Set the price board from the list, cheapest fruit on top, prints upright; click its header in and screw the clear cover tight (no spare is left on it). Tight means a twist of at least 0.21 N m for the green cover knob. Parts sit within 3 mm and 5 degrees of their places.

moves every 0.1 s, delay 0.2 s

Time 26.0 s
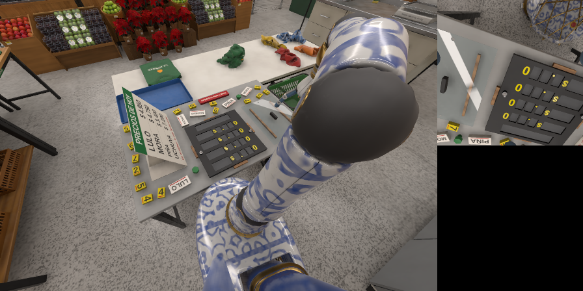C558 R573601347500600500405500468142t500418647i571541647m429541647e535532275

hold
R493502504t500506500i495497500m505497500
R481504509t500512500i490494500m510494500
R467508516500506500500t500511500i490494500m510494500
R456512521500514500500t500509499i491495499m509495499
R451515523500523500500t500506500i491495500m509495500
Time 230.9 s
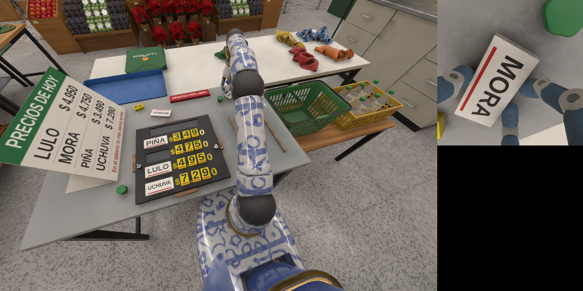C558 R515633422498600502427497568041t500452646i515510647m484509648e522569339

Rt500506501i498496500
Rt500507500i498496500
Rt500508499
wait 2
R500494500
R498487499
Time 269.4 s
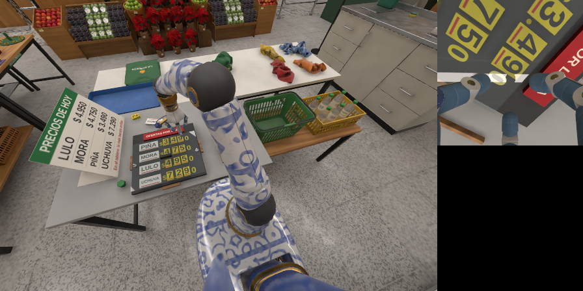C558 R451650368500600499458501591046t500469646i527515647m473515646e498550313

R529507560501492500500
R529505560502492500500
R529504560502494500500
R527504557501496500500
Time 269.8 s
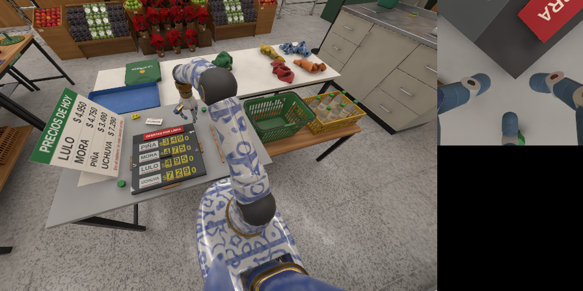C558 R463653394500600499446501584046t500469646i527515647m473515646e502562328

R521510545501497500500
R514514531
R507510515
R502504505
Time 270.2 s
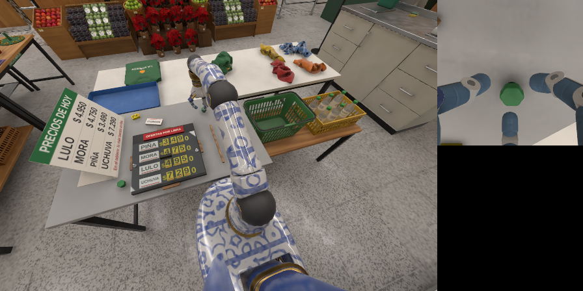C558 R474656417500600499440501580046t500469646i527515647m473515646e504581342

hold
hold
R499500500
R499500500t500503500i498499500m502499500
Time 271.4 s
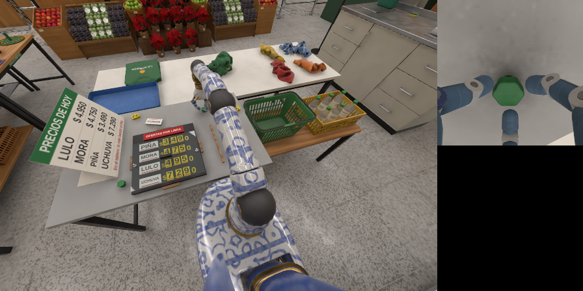C558 R475664422500600500441500580037t500473646i523513646m477513646e504590346

R500500500
hold
Rt500504500i498499500m503499500
Rt500506499i496498500m505498500
Rt500506499m505497500
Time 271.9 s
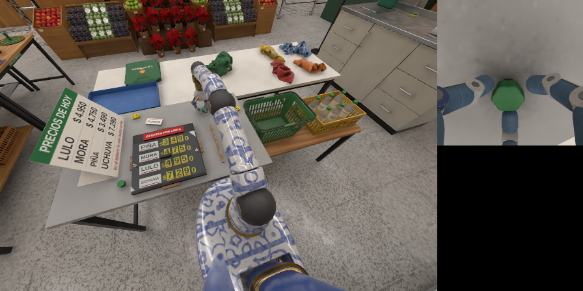C558 R475665422500600500441500581038t500473647i523514646m477513647e504590346

Rt500506500i496498500m504497500
Rt500499500i496498500m500499500
Rt500499500i496498500
Rt500504499i498499499m504497498
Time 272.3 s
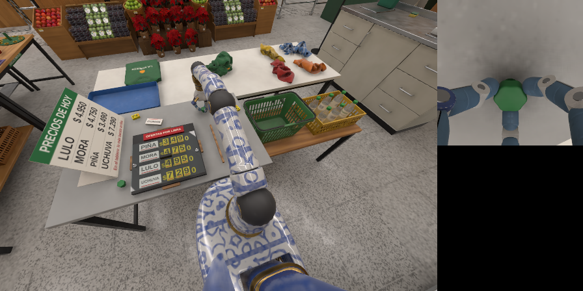C558 R475665422500600500441500581027t500479647i519511646m481511647e504590346

Rt500508497i495496497m509495496
Rt500508497i494496496m510495496
Ri493496496
Ri493496497
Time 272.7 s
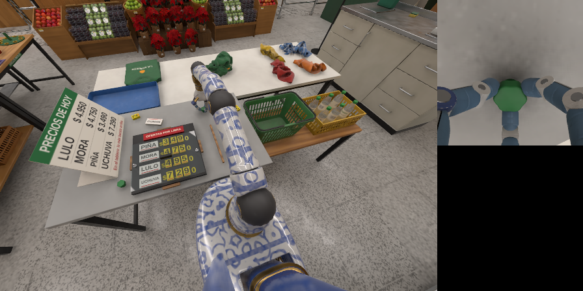C558 R475665422500600500441500581025t500480646i518510646m482511647e504590346

hold
hold
R500493500
R500486498
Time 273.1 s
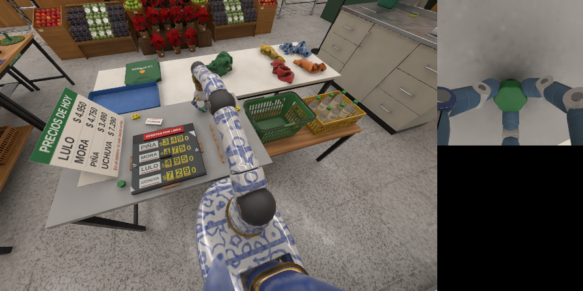C558 R475665422500600500441500581025t500480646i518510646m482511647e504590346

R500479489500496500500
R499477478500490500500
R499482466499478499500
R498489459499467499500t500508497i491496496m510493495
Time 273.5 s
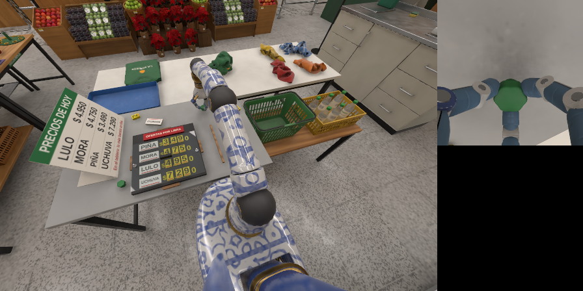C558 R475659419500600501437499578025t500480646i518510646m482511647e504585344

R498493460499461499500t500509497i490496496m511492495
R498495462499459499500i489495496
R498496466499458499500
R498496467499458499500t500509496m512492494
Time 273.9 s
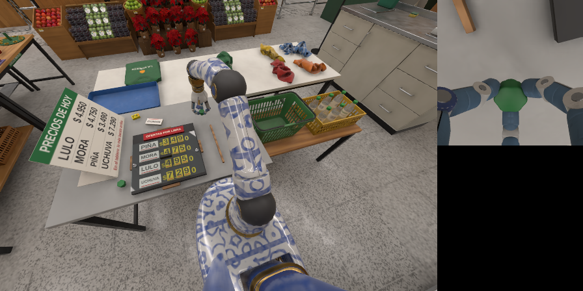C558 R475654403500600501408500540025t500480647i517511646m482511647e508566334

R499496469499458499500
R499497470499458499500
R498497470499458499500
R498496470499458499500
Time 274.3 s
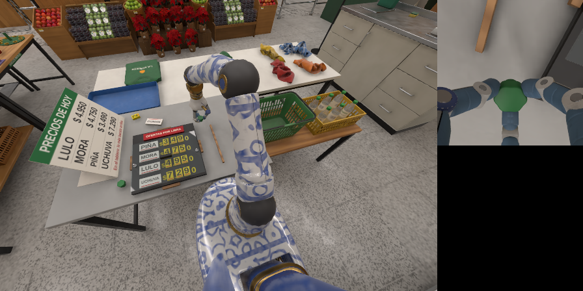C558 R474653389500600502402501479024t500481647i517511646m482511647e514556326

R499496470499458500500
R499496470499458500500
R499496469500458500500
R498497467500458500500
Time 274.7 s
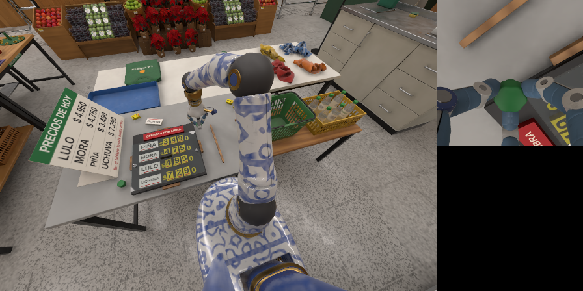C558 R474652376499600502432501426024t500481647i517511646m482511647e519549320

R498497465499459499500
R498496464499459499500
R498496459499461500500m512493494
R498498456499466500500
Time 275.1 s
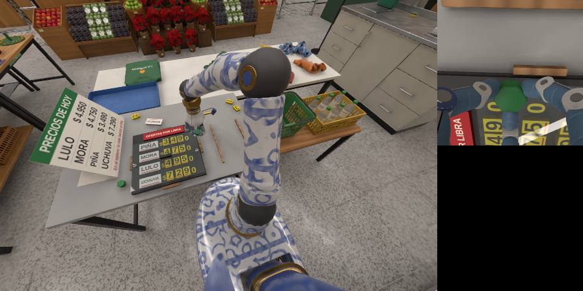C558 R473650362498600502487502401024t500481647i517511646m482511647e523544313

R499506463499478500500
R499513475499490500500
R499510487t500507497i492496496m510494495
Rt500506497i493496496m509495496
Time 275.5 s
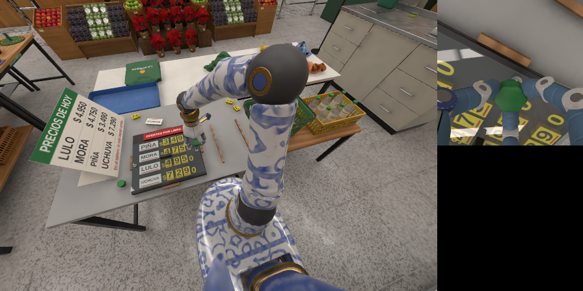C558 R473651346497600502529502404024t500481646i517511646m482511647e526539305

Ri493497497
hold
hold
hold
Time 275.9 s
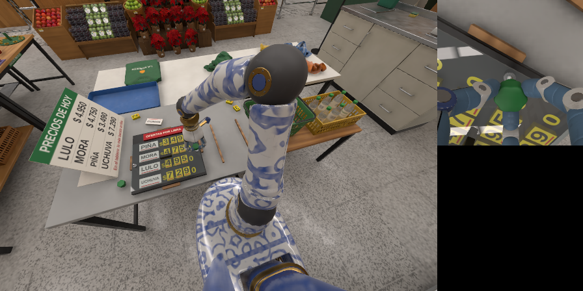C558 R472653343497600501530502404025t500480646i517511646m482511647e525539304

R500501502499500499500
R500503503498500497500
R499504502
R499504501
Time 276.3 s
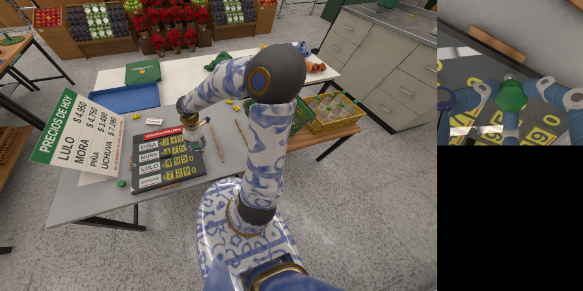C558 R472653344498600500530501404025t500480646i518511646m482511647e525539305

R500504500
R501504500
hold
hold
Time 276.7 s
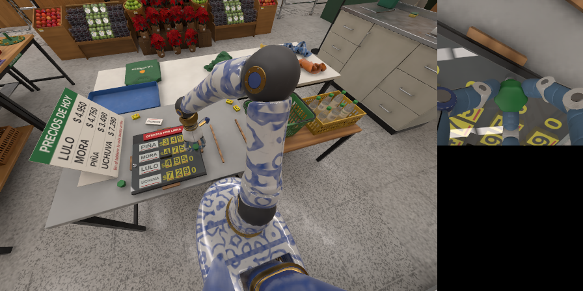C558 R472655344500600499530499404025t500481646i517511646m482511647e524541308

R500500500500509500500t501508497i490495495m512493494
R500500500500521500500t501513495i484491492m518490491
R500500500500537500500t501515494i481490490m520488489
R500500500500549500500t501511495i485493492m516490492
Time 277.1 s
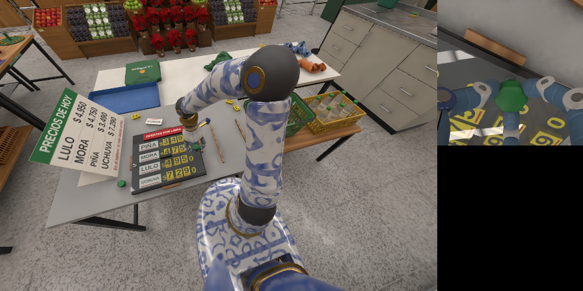C558 R472655344500600499521499402024t500481646i518511646m483512646e524541308

R500500500501555500500t501512494i483492491m516489491
R500500500501557500500t501514493i481491490m518488490
R500499500500557500500t501515492i479490488m520486488
R500499500500556500500t501516492i478490488m521486487
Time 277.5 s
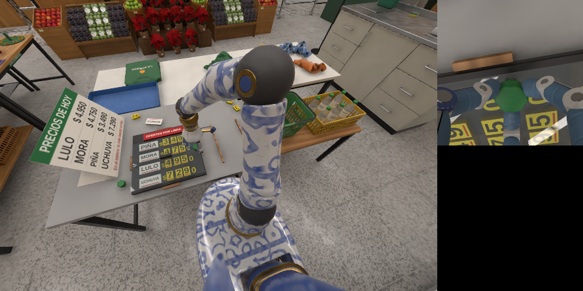C558 R472655344500600499452499413024t500481646i518511646m483512646e521540305

R499499500500556500500t501516492
R499499500500557500500t501516492
R499499501500557500500
R499499501501557500500
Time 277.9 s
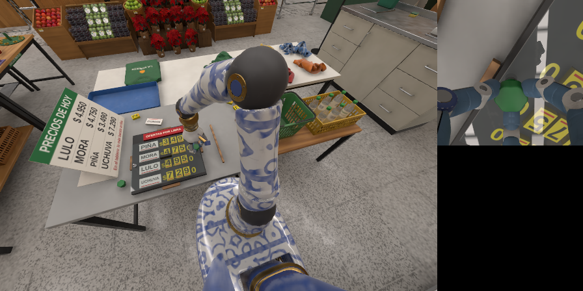C558 R472655344500600499403500477023t500481646i517511646m483511646e517539302

R499499501501557500500
R499499501500557500500
R499499501500556500500
R499499501500556500500
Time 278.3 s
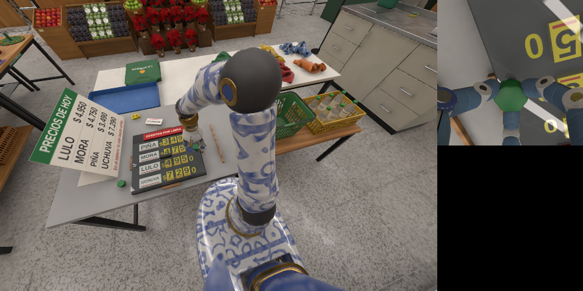C558 R472656344500600499418501557023t500481646i517510646m483511646e514538299

R500499501501557500500
R500499501501557500500
R500499501500556500500t501517492i478491488m521487488
R500499501500556500500t501517492
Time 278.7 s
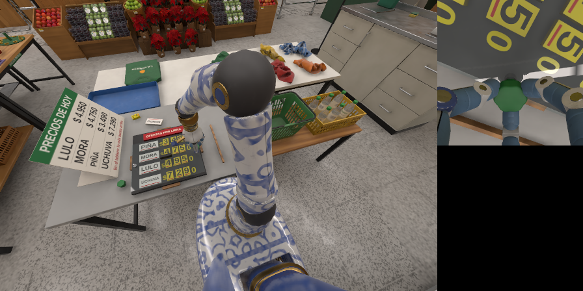C558 R472656344500600499486501599023t500481646i517510646m483511646e511538298

R500499501501557500500t501517492
R500499501501557500500t501517491i479491488
R500499501500557500500t501517491
R500499501500557500500t501517491
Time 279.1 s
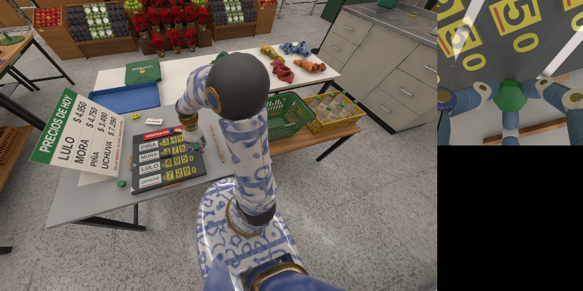C558 R472656344500600499564501577023t500481646i517511646m483511646e509538296

R500499500500556500500t501517492m522487487
R501499500500556499500t501517492
R501499500500557499500t501517492
R500499500501553500500t501517492
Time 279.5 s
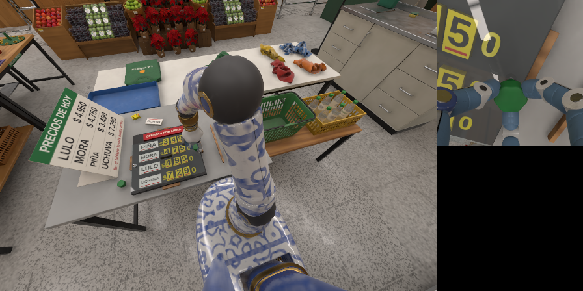C558 R472656344500600498600500505023t500481646i516511646m483511646e506538294

R500499500501533500500t501517492
R500499500500513500500t501516492
Rt501516492
Rt501516492
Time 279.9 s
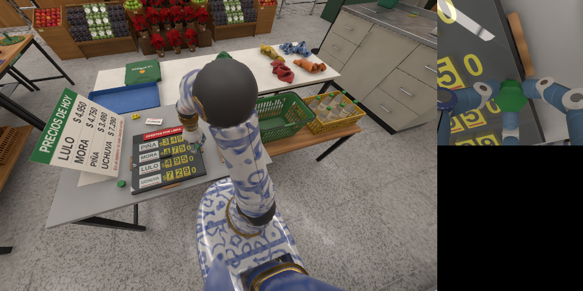C558 R472656344500600499585500447023t500481646i517511646m483511646e504539292

Rt501512494i484493492m517490491
R500499500500498500500t500504499i494497498m506496498
R500499500500496500500t500499500i501500500m499500500
R500499499500489500500t500499500i501500500m499501500
R500500499500480500500t500498499i501501499m499501499
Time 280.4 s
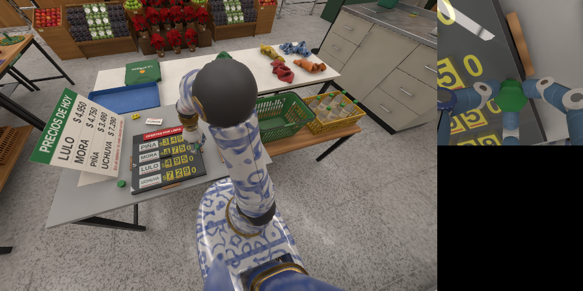C558 R472656344500600499585500447024t500481646i517511646m482511647e504539292

R501500500500465500500t500498499i501501499m499501499
R501500500500451500500t500494500i505502500m496503500
R500500500500445500500t500492500i508502500m494503500
R500500500500444501500t500493500m495503500
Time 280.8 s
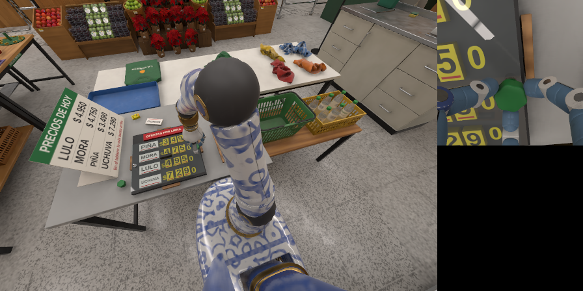C558 R472656344500600499597500475030t500478646i519513646m480512646e505538293

R500500501500443501500t500498500i502500500m497501500
R500500500500443500500m499500500
R500500500500443500500m501499500
R500499500500444501500
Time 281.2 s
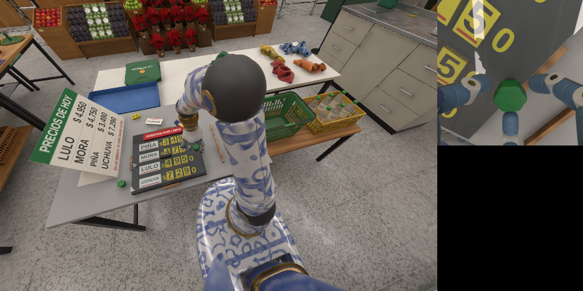C558 R472656344500600499584501554044t500470646i526515646m474515647e508538295

R501499501500444501500
R501500500500444500500
R500500500500443500500
R500500500500443500500
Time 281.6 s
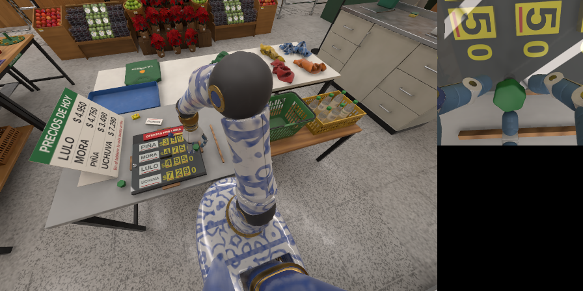C558 R472655344499600499518501598042t500471646i525515646m475514647e510538296

R500500500500443500500
R500500500500444500500
R500500500500444500500
R500500500499444500500
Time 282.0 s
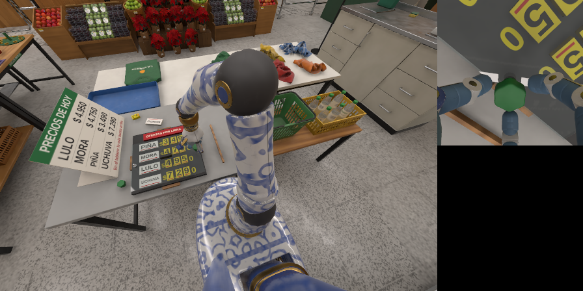C558 R472656344500600499439500579042t500471646i525515646m475514647e513538298

R500500500499443500500e509502509
R500500501500443500500
R500500500500444500500
R500500499500444500500
